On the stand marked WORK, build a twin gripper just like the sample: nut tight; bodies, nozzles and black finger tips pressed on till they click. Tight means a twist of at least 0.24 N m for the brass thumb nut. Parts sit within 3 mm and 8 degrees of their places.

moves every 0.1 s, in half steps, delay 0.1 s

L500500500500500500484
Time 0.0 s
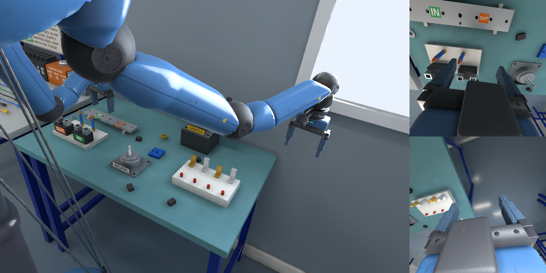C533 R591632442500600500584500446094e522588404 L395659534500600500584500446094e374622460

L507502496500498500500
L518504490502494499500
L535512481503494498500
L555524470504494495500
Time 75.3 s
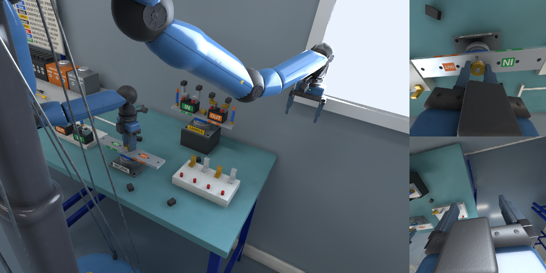C533 R598620478500600500588500453094e532576435 L435675484500600500428500570033e368617440

hold
hold
L499498498
L499498498500476500500
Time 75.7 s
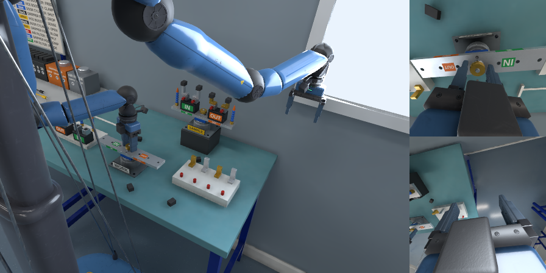C533 R598620478500600500588500453094e532576435 L435675484500600500428500570044e368617440

L498500501500434500500
L498500501500406500500
L500498500500398500500
L502498499500396500500
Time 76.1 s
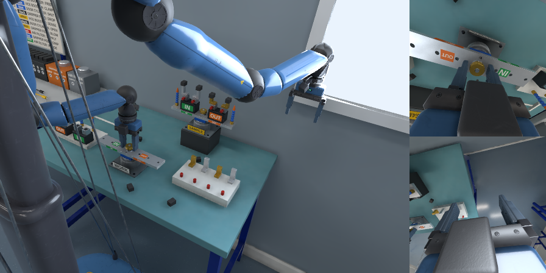C533 R598620478500600500588500453094e532576435 L435675484500600500403500524044e368617440

L500500500500394500500
L500500500500396500500
L499500498501396502500
L499500498501396502500
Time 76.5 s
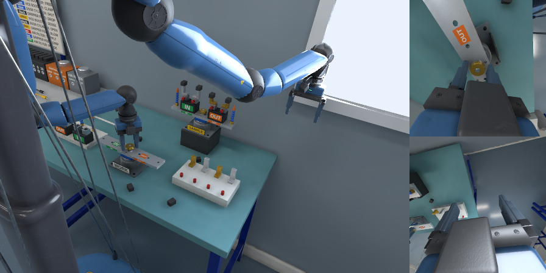C533 R598620478500600500588500453094e532576435 L435675484500600500415500447044e368617440

L500500500500396500500
L500500500500396500500
L500500500500396500500
L500498500500396500500
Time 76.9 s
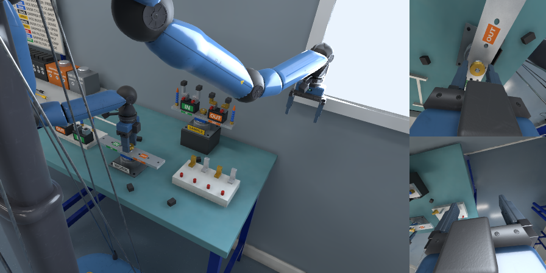C533 R598620478500600500588500453094e532576435 L435675484500600500479500402044e368617440

L500498500500396500500
L500500500500396500500
L500500500500396500500
L500500500500396500500
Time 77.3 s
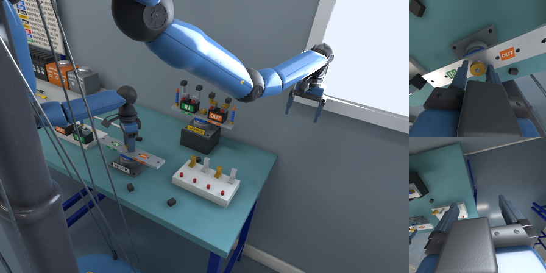C533 R598620478500600500588500453094e532576435 L435675484500600500556500417044e368617440

L500500500500396500500
L500500500500396500500
L500498500502396499500
L499498498502396499500
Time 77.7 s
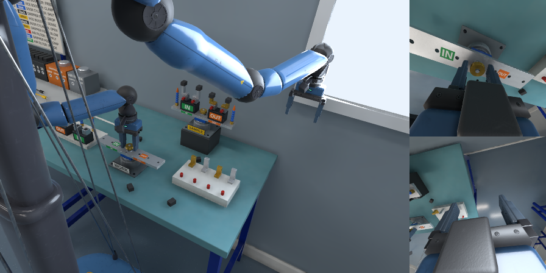C533 R598620478500600500588500453094e532576435 L435675484500600500598500482044e368617440

L499500498500396500500
L500500500500396500500
L500500500500396500500
L500500500500396500500
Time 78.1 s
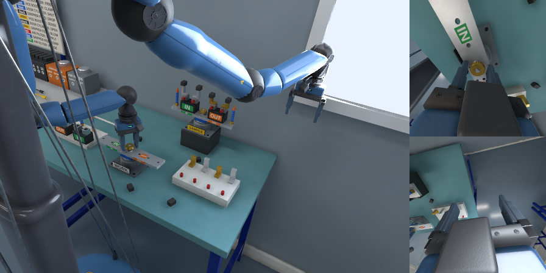C533 R598620478500600500588500453094e532576435 L435675484500600500581500558044e368617440

L500500500500394500500
L498498501500418500500
L498498501500462500500
hold
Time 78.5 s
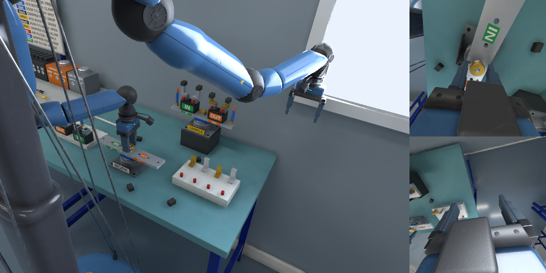C533 R598620478500600500588500453094e532576435 L435675484499600500528500596044e368617440

hold
L499500498502502499460
L499500498502500499460
L500500500500500500460
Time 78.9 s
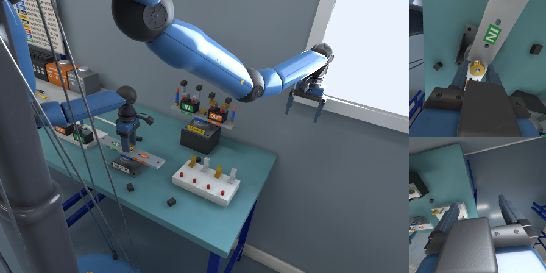C533 R598620478500600500588500453094e532576435 L435675484500600501528499596044e368617440

hold
L500500500500500500467
hold
L500500500500524500500
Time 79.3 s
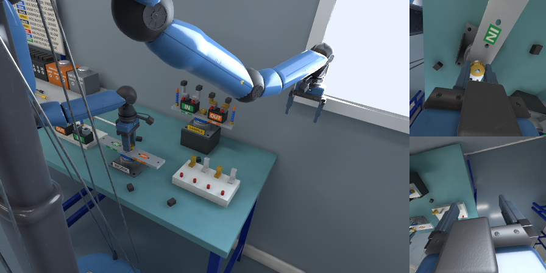C533 R598620478500600500588500453094e532576435 L435675484500600500528500596033e368617440

L500500500500566500500
L500500500500592500500
L500500500500600500500
L500500500500602500500
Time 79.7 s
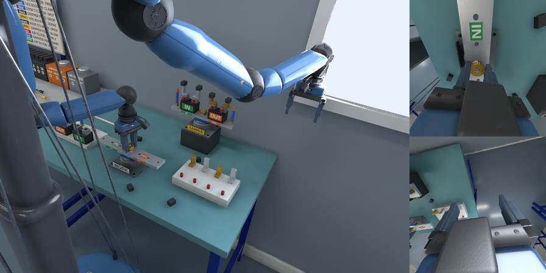C533 R598620478500600500588500453094e532576435 L435675484500600501572500570033e368617440

L500500500500602500500
L499500498500602500500
L499500498500602500500
L499500498500602500500
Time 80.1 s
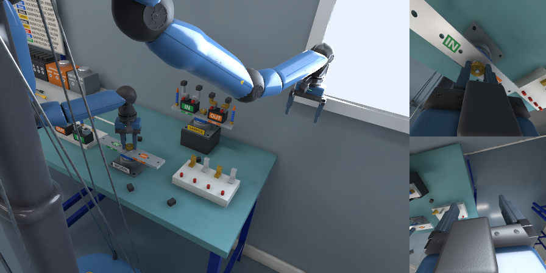C533 R598620478500600500588500453094e532576435 L435675484500600500600500499033e368617440

L499500498500602500500
L499500498500600500500
L499500498500600500500
L499500498500602500500
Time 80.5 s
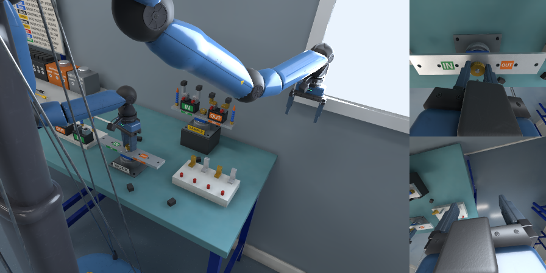C533 R598620478500600500588500453094e532576435 L435675484501600500571500429033e368617440

L499500498500602500500
L497500499500602500500
L497500499500602500500
L497500499500602500500
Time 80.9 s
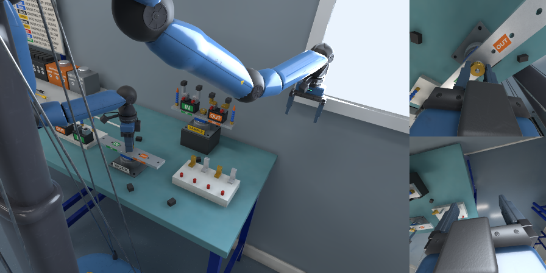C533 R598620478500600500588500453094e532576435 L435675484500600500500500400033e368617440

L497500499500602500500
L497500499500602500500
L498500501500602500500
L498500501500600500500
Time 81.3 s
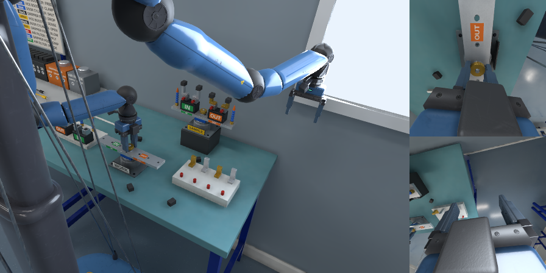C533 R598620478500600500588500453094e532576435 L435675484500600499430500429033e368617440

L498500501500600500500
L498500501500602500500
L498500501500604500500
L500500500500580500500
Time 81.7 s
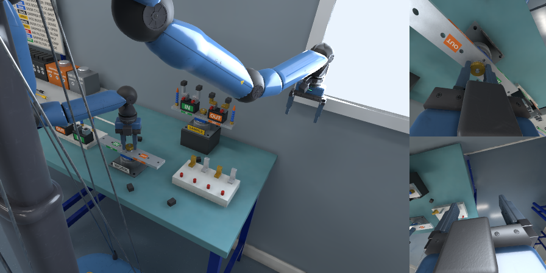C533 R598620478500600500588500453094e532576435 L435675484500600500400500498032e368617440

L500500500500538500500
hold
L499500498500506500500
hold
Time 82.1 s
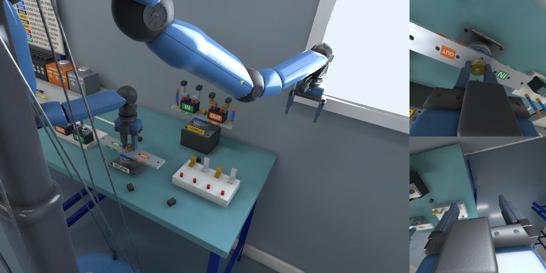C533 R598620478500600500588500453094e532576435 L435675484500600500403500523032e368617440

hold
L499500498500504500512
hold
hold
hold
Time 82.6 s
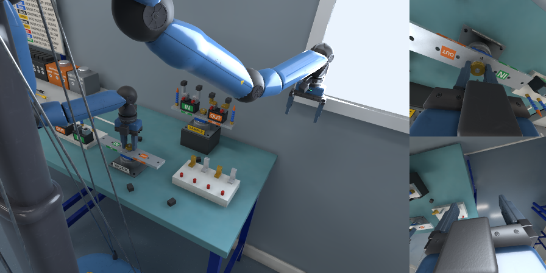C533 R598620478500600500588500453094e532576435 L435675484500600500403500524039e368617440

L500492500
L501478502
L500464500500498500524
L498456501500496500500
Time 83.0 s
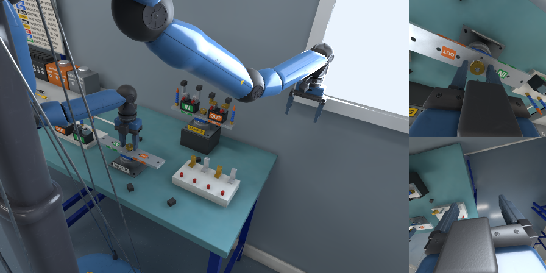C533 R598620478500600500588500453094e532576435 L435673484500600500403500525044e368617440

L490460507498492501500
L475474517497486502500
L456488532495478503500
L438500547492470503500
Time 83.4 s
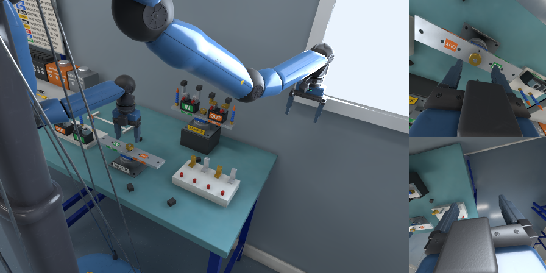C533 R598620478500600500588500453094e532576435 L432665486499600499402500518068e369617440

L431504551492468503500
L438506547492472503500
L452506537495478503500
L466506525497484502500
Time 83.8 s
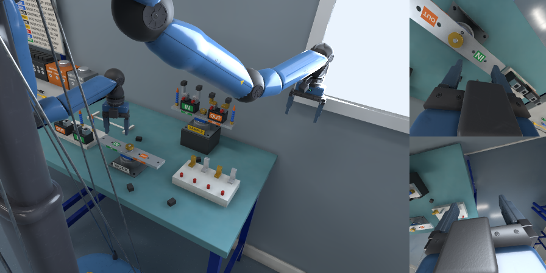C533 R598620478500600500588500453094e532576435 L419666496499600492400499496068e370617439

L467506522498486501500
L456506532497482502500
L437504542497472502500
L416504554496464501500
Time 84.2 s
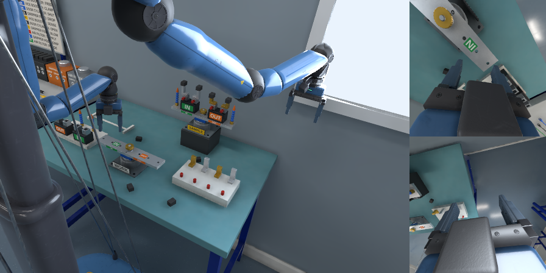C533 R598620478500600500588500453094e532576435 L410667502499599489401497483068e371618440

L402504559497460499500
L397500558501460502500
L400496548504462502500
L409492540505468504500
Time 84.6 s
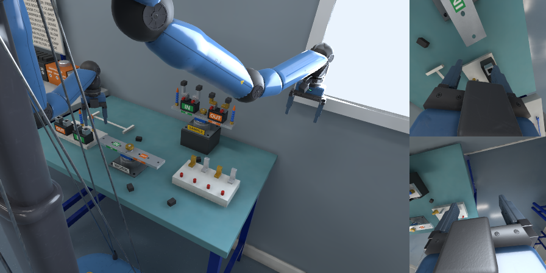C533 R598620478500600500588500453094e532576435 L390668514503599487411497455068e373618443

L428492529505474504500
L450492519505482504500
L460494515505486504500
L455494516505486504500
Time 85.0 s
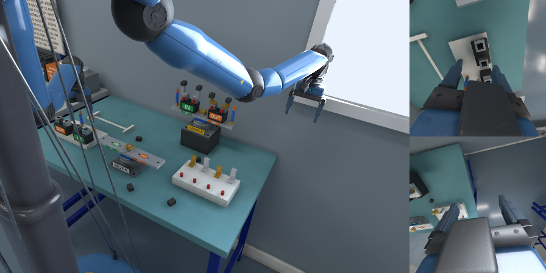C533 R598620478500600500588500453094e532576435 L374666521504600491422498438068e373618447

L441496520505478504500
L421500529508468504500
L416508530509464506500
L427522525506466506500
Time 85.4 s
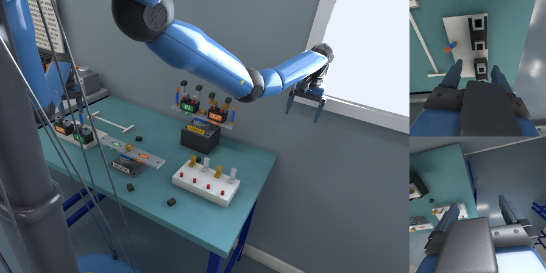C533 R598620478500600500588500453094e532576435 L360666526503600496434499425068e372617450

L451530516503472505500
L476528507502480503500
L494520502501490502500
L500510500
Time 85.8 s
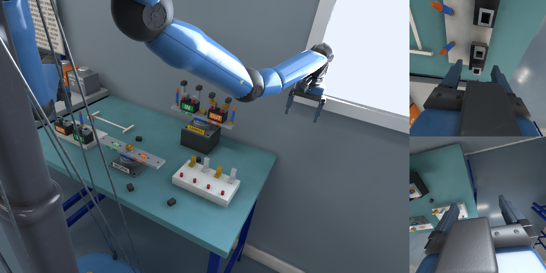C533 R597620478500600500588500453094e532576435 L349671529500600499451500413068e370617453

hold
hold
hold
L500514500500498500500
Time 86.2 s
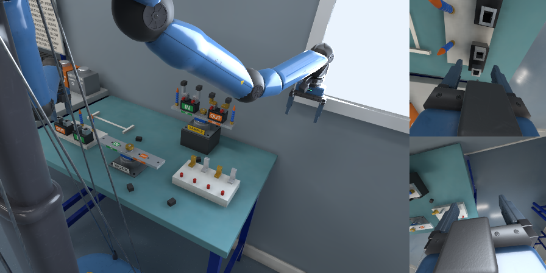C533 R598620478500600500588500453094e532576435 L349673530500600500452500412068e371617453

L502530499
L502544499
L502554499
L500548500
